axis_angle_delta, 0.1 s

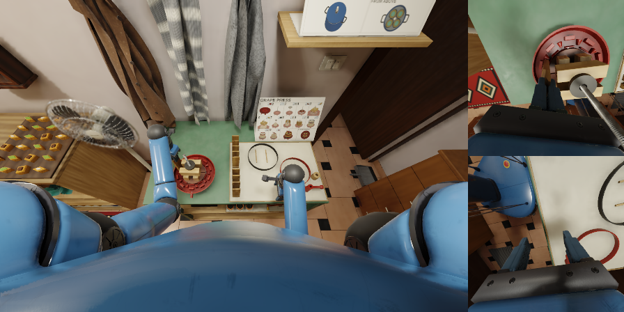R 321 -218 175, 0 0 -100, 100 -3 0, 67. L 500 322 188, 0 0 -100, -33 -94 0, 8. Base. Head 0 61. Camera 96 0 936, 49 0 -87, 0 -100 0

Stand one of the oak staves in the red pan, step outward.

right position: 0.0 0.0 0.0
left position: 0.0 0.0 -0.5; gripper: 0.0
